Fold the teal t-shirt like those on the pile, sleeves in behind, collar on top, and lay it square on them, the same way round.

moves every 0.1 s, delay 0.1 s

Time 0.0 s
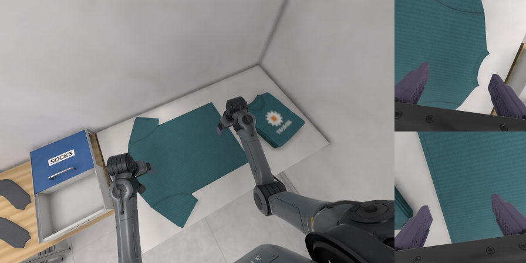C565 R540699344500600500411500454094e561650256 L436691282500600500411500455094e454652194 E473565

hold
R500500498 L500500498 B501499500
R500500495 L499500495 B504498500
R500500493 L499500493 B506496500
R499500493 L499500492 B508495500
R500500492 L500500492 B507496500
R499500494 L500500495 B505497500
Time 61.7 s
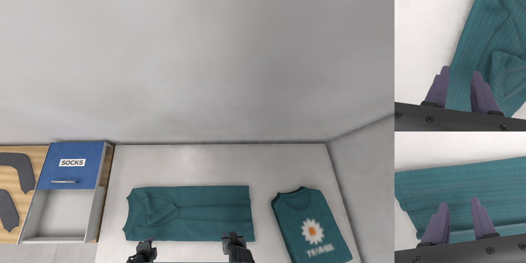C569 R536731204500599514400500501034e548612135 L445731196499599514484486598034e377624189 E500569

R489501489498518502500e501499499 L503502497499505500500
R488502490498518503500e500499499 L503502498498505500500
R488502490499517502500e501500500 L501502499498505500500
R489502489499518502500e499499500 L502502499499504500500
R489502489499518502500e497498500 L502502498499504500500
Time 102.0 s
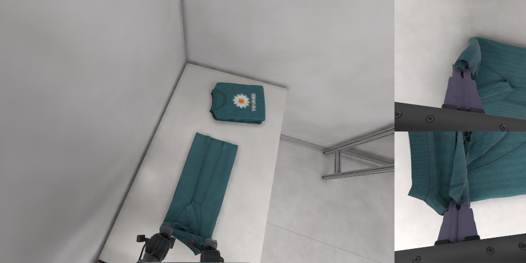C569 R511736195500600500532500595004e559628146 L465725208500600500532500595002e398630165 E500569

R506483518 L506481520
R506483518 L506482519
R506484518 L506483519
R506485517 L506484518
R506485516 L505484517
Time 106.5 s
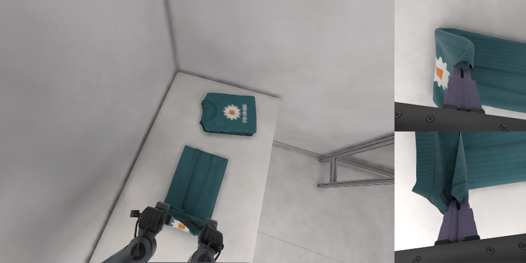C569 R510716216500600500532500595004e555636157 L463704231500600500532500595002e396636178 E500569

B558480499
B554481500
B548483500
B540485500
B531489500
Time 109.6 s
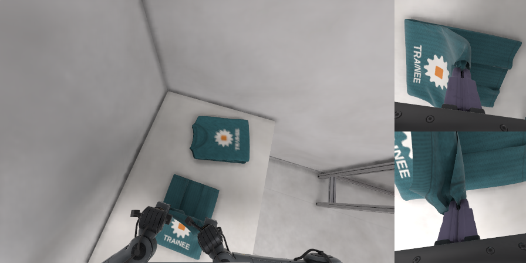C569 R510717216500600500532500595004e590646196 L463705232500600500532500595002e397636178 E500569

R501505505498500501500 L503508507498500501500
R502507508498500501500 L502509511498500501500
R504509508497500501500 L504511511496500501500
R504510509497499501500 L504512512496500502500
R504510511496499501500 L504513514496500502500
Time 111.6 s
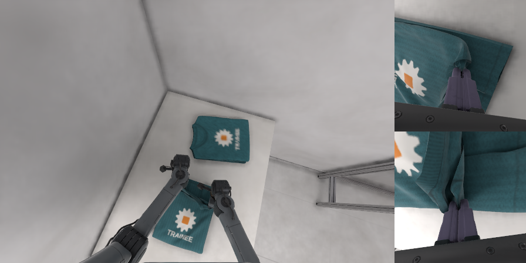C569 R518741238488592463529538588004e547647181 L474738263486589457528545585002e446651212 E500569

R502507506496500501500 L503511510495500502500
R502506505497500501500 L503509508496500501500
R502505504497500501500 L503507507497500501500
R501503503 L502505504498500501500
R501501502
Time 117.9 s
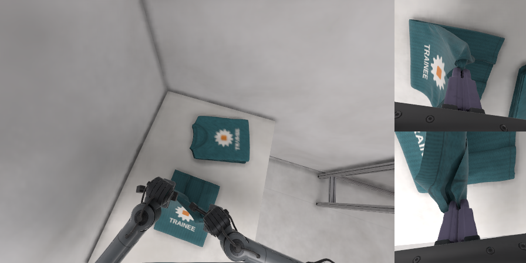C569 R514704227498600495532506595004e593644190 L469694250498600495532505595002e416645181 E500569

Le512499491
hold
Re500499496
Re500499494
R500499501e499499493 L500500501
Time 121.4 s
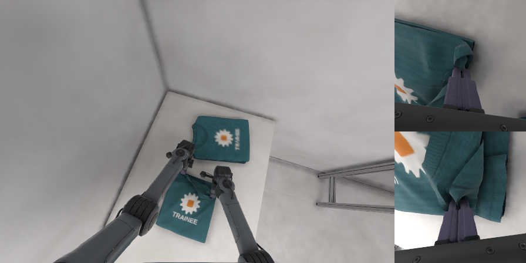C569 R520746250485589457528546585004e543650198 L479745281486590459528544586002e454645236 E500569

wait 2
L499500500
hold
R501501499
R502500500 L500499501
R503497502 L500498502
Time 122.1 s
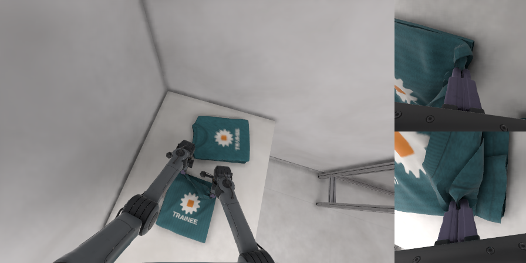C569 R521746250485589457528546585004e543650197 L479745281486590459528543586002e454645236 E500569

R504496504 L501498504
R504497508 L502499507
R505499511 L503501508
R505501512 L503503509
R504503510 L502504507
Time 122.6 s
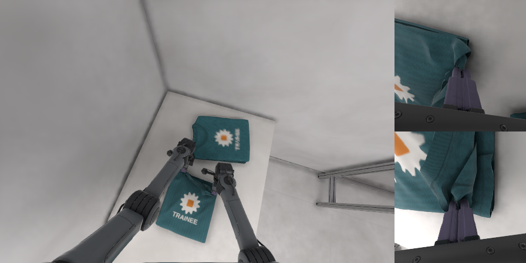C569 R523745254486589457528546584004e543650201 L480746284486590459528544586002e456642242 E500569

R502504506 L502504505
R501503503500500500515 L501503502500500500515
R501502502500500500510 L500501501500500500512
R501501502500500500524 L500499502500501500526
R501499504 L500498503
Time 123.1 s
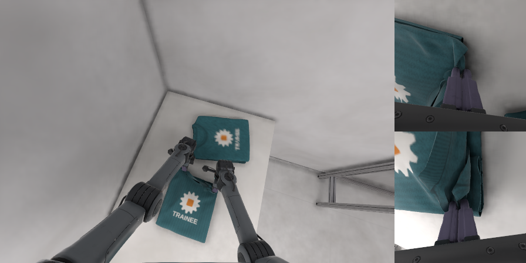C569 R524746257485589457528546584004e543650204 L481747286486590458528544585017e458639246 E500569

R502498506501500499534 L501497502501500500521
R503498508503500499500 L501497503503500499500
R503498509506500498515 L501496503505500498528
R504498513509500497500 L501493505509500497500
R505494516512500496500 L501489504511500497500
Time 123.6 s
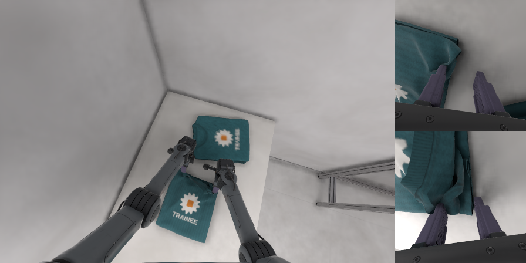C569 R525745261488592463529539587044e544650204 L481744288488593464529538588044e456642242 E500569

R506489516514500495500 L500483502513500496500
R506483515514500495500e520501481 L501478502514500495500
R504476512514500496500 L500476499514500495500
R503472509514500496500 L499476498513500496500
R501472505513500496500 L498479497512500496500
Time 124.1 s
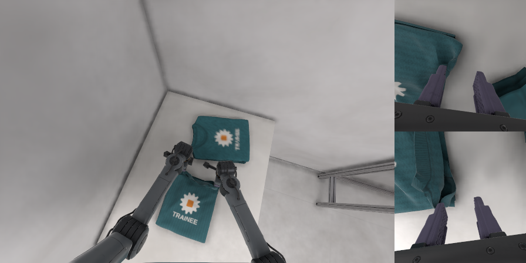C569 R528735269496599488532513594044e553651195 L482733289496599489532512594044e446650220 E500569

R500478502510500496500 L499485498510500497500
R500489500505500498500 L500493499
L500498500
hold
hold
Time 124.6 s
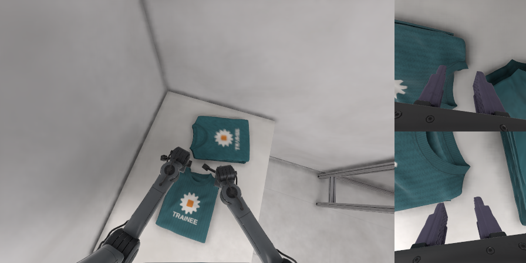C569 R528728270500600500532500595044e563650190 L481728288499600500532500595044e439652211 E500569

hold
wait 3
R500500500500497500516 L499500500500497499516
R500500500501493500500 L498500500500493499500
R500500499501492500500 L498500499500492500500
R500500498500491500500 L499500499500491500500
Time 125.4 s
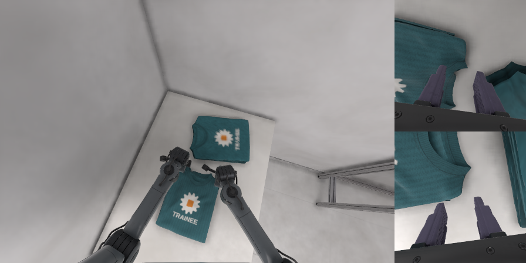C569 R528728270500600500527500596050e564650190 L481728288500600499527500596046e440652210 E500569

R499500498500491501500 L498500499499491500500
R499501498501490501500 L498501500499490500500
R499501498501489500500 L498501499500489500500
R500501498501489500500 L497501498500489500500
R499501498500488500500 L497501499499488500500
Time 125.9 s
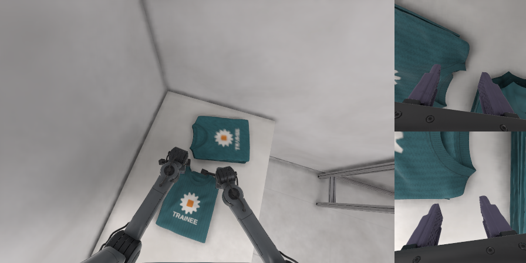C569 R528728269500600501509499600060e565650189 L480728287500600499509501600060e441652209 E500569

R499501497500488500500 L497501499499487500500
R500501498501487500500 L497501498499487500500
R500501497501487501500 L497502497499487500500
R499502497501487501500 L497502498499487500500
R498502497501486500500 L496502499500486500500
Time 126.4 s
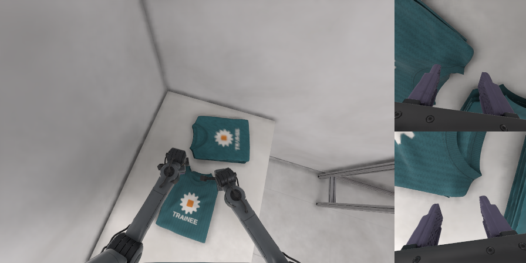C569 R528729267499600502485498599060e567650188 L478729286501600497484503599060e442652208 E500569

R499502497501485500500 L496502498500486500500
R500502497500485501500 L497502497499486499500
R500503496500486500500e506499500 L497503498499485499500
R499503496501485500500e509499502 L496503498499485500500
R499503496501485501500e508499501 L496503497499485500500
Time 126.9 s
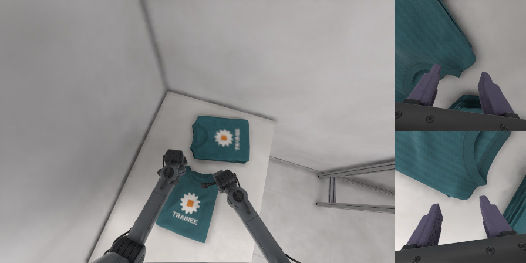C569 R527730265497600503458496591060e570649188 L476730285503600497458504591060e445652206 E500569

R499504496501485501500e505500500 L497504497499485500500
R499504496501485500500 L496504497499485500500
R498504496501486500500 L496504497500485500500
R499504497500486500500 L496504497500486500500
R500505496500486501500 L497504497499486500500
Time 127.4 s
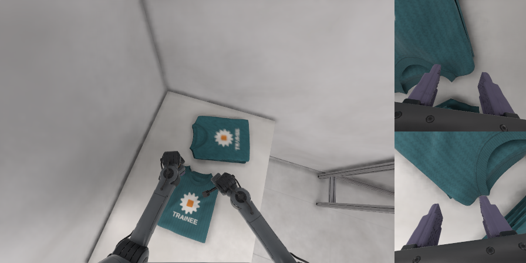C569 R526732263496600504432494573060e575649189 L474732284504600496432506573060e448651203 E500569

R499505496501486501500 L496504498499486500500
R499505495501486500500 L496505497499487500500
R499505496500487500500 L497506496499487500500
R499506496500488501500 L497507497500488499500
R499509495501488501500 L496509497500488499500
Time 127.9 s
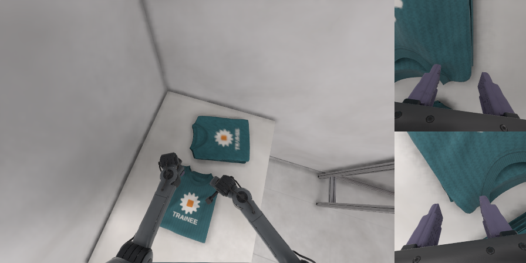C569 R526735261494600503415493553060e577649190 L472735282506600496415507553060e453650202 E500569

R499512494500488501500 L496512496499488500500e505498498
R499514496500489501500 L497514496499489500500e501499499
R499515497500491501500 L497515498500491500500e501500500
R500516498500493500500 L499516498500493499500e501500502
R500516499501495500500 L500516499500495499500e499500504
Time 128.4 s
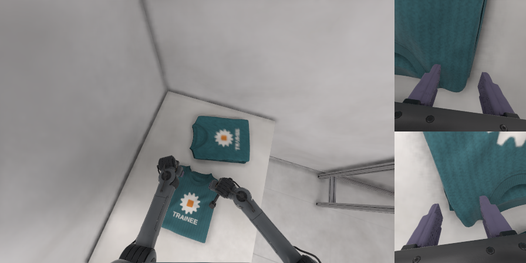C569 R525742258492600503407492536060e580649193 L470742280507600497407508536060e454650202 E500569

R499516500 L500516501e497501506
R500515500500499500500 L500515501500499500500e498501506
R500511500 L500511500
R500508500 L500507500
L500504500
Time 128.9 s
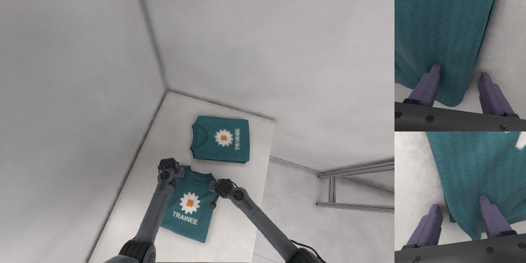C569 R525750258492600503405491531060e579649197 L470750280508600497405509531060e454650205 E500569

hold
hold
hold
R499502500500500500496 L501502499500500500496
R498502500500500501492 L502502499500500500491
R498502500500500502500 L502502499500500499500
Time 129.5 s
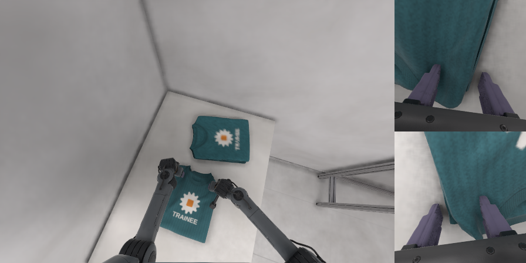C569 R525750259491600504405490531060e579649197 L470750280509600496406510531060e454650205 E500569

R498502499500500502488 L502502498500500499488
R499503499500501501500 L502502498e497500500
R500503499500501501495 L501503498500500500496
R499502499500500501500 L501503498500500499500
R500502499500500500496 L502502498499500499493
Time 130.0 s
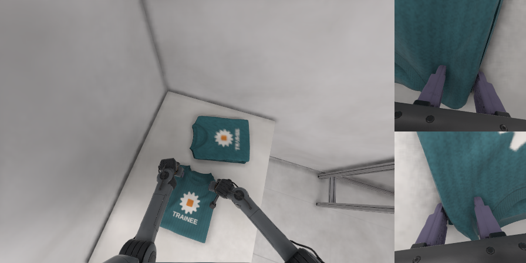C569 R523750259487599505406486531043e579649197 L472751280511599496406512532045e454650205 E500569

R499502499500500500500 L502502498e497501500
R499502499500500501495 L501503498500500500497e497501500
R499502499 L501502498500500499500e498500499
R500503499500500501495 L502503498499500498494e499500500
R498502499500500502500 L502503498e500500501
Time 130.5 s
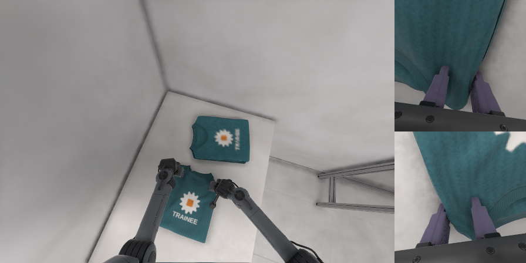C569 R522750260484599506406483531032e579650196 L473750280514599495406515531032e454650205 E500569

R499502499500500502496 L502502498500500499495e501499500
R499503499500500502500 L502502497500500498500e500499500
R499502499500500502495 L501503498499500498496e499500501
R498502499501500502500 L502503498499500498500e499501502
R499503499501500502495 L502502498499500498495e499501501
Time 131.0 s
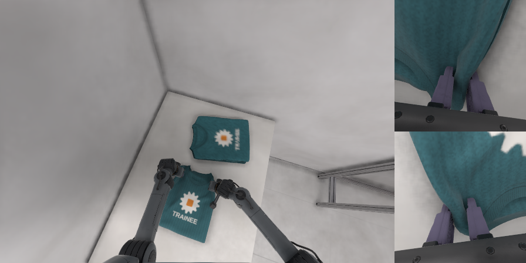C569 R521750260480598507407479531024e579649196 L474751279518598494407519531024e454650205 E500569

R499502499501500503500 L502503497499500497500e499500502
R499502499501500503500 L501503498499500497500e498500502
R499502499500500502500 Le494501502
Le488502502
Le485502503
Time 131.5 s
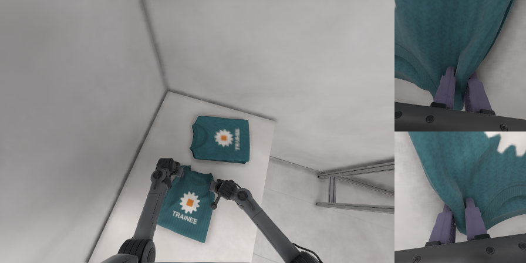C569 R520750260475596509408473530020e579649195 L475750279522597493408523531020e453651206 E500569

R500502499500500500495 L500502498500500499495e486502504
R499502499 L501502498499500498500e491502504
R499502499500500501490 L502503498498500496490e497501505
R498502499 L503502498499500497490
R499503499499500500495 L503502497
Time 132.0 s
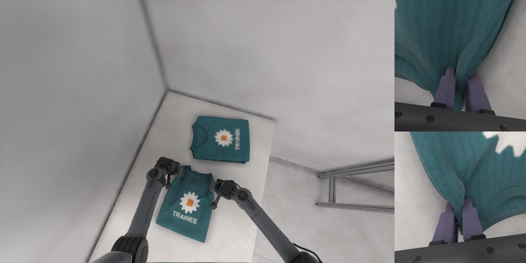C569 R520750260474596509409472530013e579649195 L475750279525596491409527530016e447651208 E500569

R499502499 L502503497500500500495
L501502498
hold
hold
R500503498500500499490
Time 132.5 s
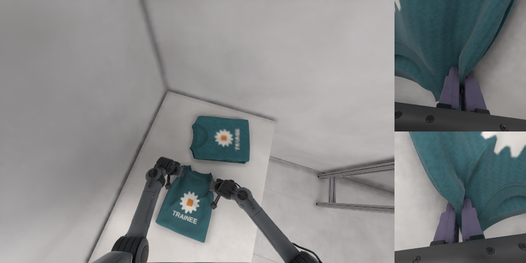C569 R519750261473596509409472530012e579649195 L476750279526596491409527530011e448651208 E500569

hold
R501503498500501500497
hold
R501503498499500499497
R500503498499500499497
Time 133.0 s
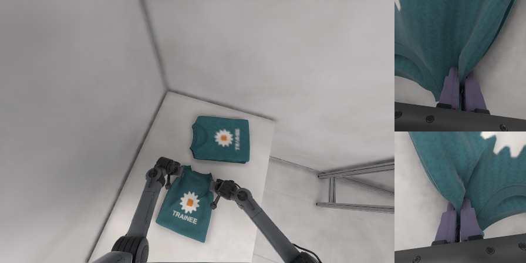C569 R519750261473596509409472530010e579649194 L476750279526596491409528530011e448651208 E500569

Re502500504
hold
R501503499
hold
hold
hold
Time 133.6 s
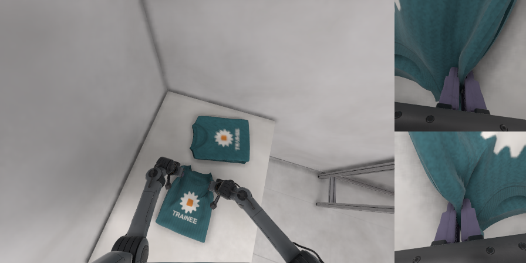C569 R519750261474596509409472530010e580649195 L476750279526596491409528530011e448651208 E500569

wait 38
L501503498500500500495
hold
hold
hold
hold
L500503498500500500495
L500503498500500500495
hold
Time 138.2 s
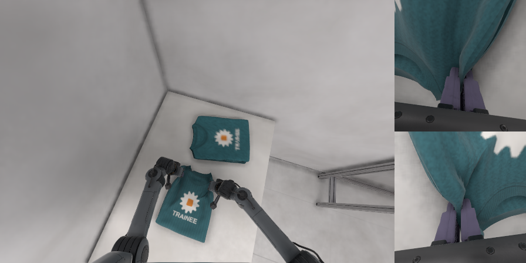C569 R519750261474596509409472530010e580649195 L476750279527596492409528530009e448651207 E500569

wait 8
R500501498 L500502498
R500496498e498493501 L500496498e499492502
R501488499e498484501 L501488498e499483502
R500480500500500500495e499479501 L501480499e500479501
R500474501e501478499 L500474500e501479498
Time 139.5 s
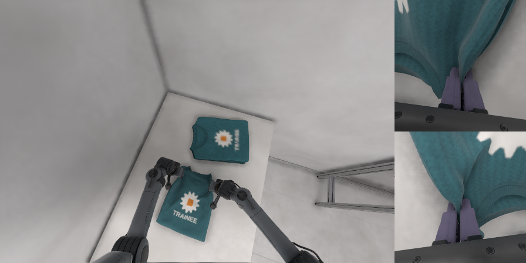C569 R519750260474596509409472531008e579649195 L476750278526596491409528530008e448651207 E500569

R500475500e501478499 L500475500e501479499
R501478500e500479499 L500478500e501479500
R501479500e500480500 L500480501e500480501
R500480500e500480501 L500481500e500480501
R500484500e499480502 L499484500e499480503
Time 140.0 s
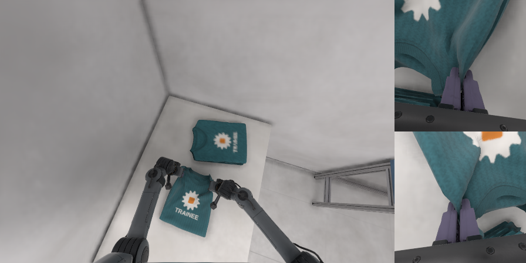C569 R519749260474596509409472530008e580650195 L476749278526596492409528530008e448652207 E500569

R500491500e498484503 L500490500e499484505
hold
L500500500
hold
hold
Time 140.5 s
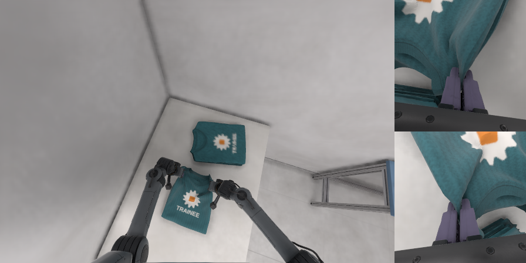C569 R519751260474596509409472530008e579649196 L476751278526596491409528530008e448651208 E500569

hold
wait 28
Le490501504
Le482502508
Le480501510
L500500500e480500511
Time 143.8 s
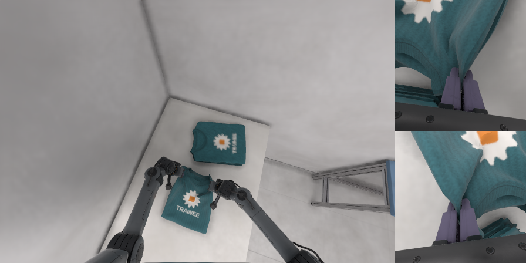C569 R519751260474596509409472530008e579649196 L476751278526596492409527530008e441652210 E500569

Le479500513
Le480499514
Le480498515
L500499501e480497516
L500499501e481496517
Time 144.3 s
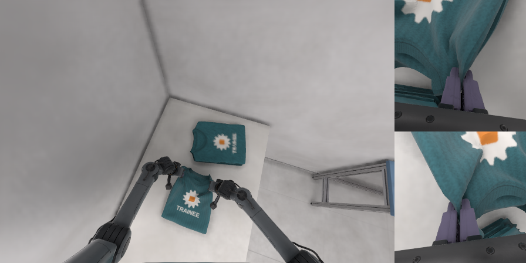C569 R519751260474596509409472530008e579649196 L476751278526596492409527530008e430651218 E500569

Le482495518
Le483494518
Le483494519
Le484493520
Le486492520
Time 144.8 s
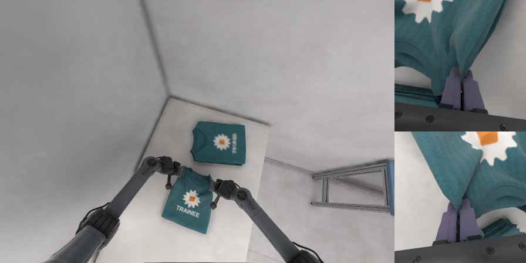C569 R519750260474596509409472530008e579649196 L476751278526596491409527530008e422648226 E500569

L501500500e488491520
R500498500 L500498500e489492515
R500494500501500499500 L499494500501500500500e489496504
R500491500502500498500 L500490500503500499500e489498495
R500489500503500497500 L500488500504500499500
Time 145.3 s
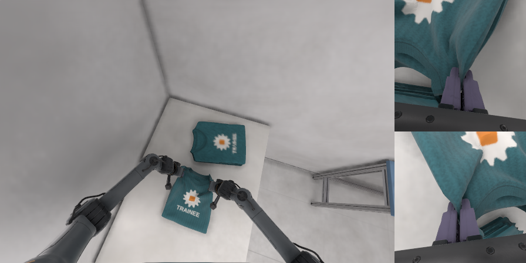C569 R519749260475596510409473530008e580649195 L476749278526596493409527530008e415644233 E500569

R500487500504500496500 L500487501504500499500
R500486500504500496500 L499485500505500499500
R500484501504500496500 L500482500505500499500
R501482502504500495500 L499481500506500499500
R501480502505501495500 L499479502507500499500
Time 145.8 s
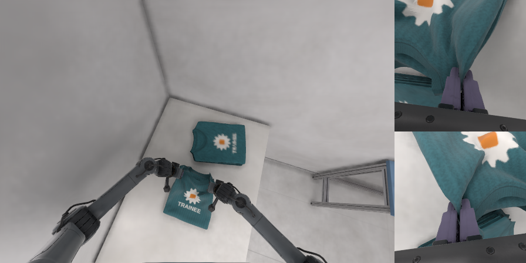C569 R520740261483597518406479528008e585647192 L476740279528596503409526533008e406643226 E500569

R500478501506501495500 L499477501507500499500
R501477502506500494500 L499476501507500499500
R501475503506500494500 L500475501507500498500
R500473502506501494500 L500472502508500498500
R500471502507501494500 L499470501508500499500
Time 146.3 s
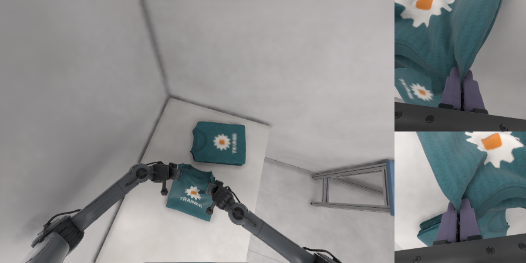C569 R520726262494596529405485528008e593645197 L475726279531594516410523536008e396640220 E500569

R501470502507501494500e517495541 L500469501508500499500
R501469503507502493500e512494554 L500468502508500498500
R502471503506502494500e502494558 L500470502508500498500
R500477502505501495500e495492558 L499476501507500499500
R497509499498500502500e500503484 L500498500500500499500
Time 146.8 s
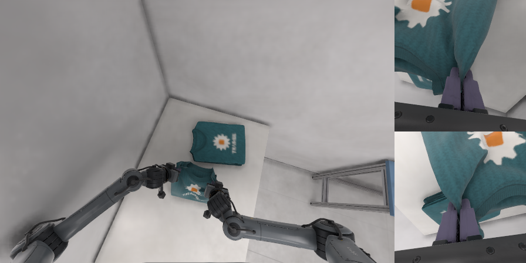C569 R520712263503592540404491528008e598642218 L476715280532591525410521538008e390637216 E500569

Re502506459
hold
hold
hold
hold
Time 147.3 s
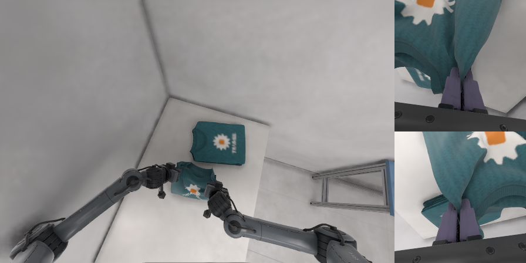C569 R520715262501593537405489528008e598643214 L476714279533591525410522538008e390637216 E500569

Le503502496
Le510508486
L501500500e517513477
Le521513474
L500500500501500501500e523512473
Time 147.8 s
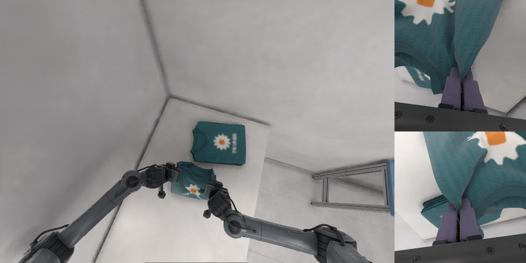C569 R520715263501593537405489528008e598643213 L476714280533591525410522538008e396641208 E500569

L499500500e525512474
Le527511475
L499500500e525508479
Le515504489
hold
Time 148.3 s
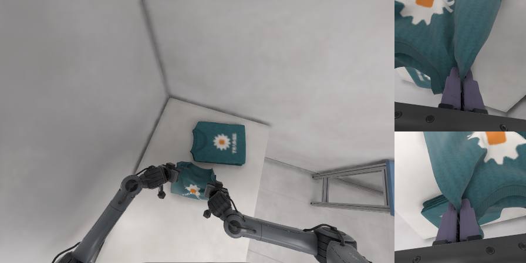C569 R520715263501593537405489528008e598643213 L476714279533591526410522539008e407646197 E500569

hold
hold
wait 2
L500500501 B499499502
R499500501 L500500503500501500500 B499497505
R499500501500501499500 L500500503499502500500 B498495508
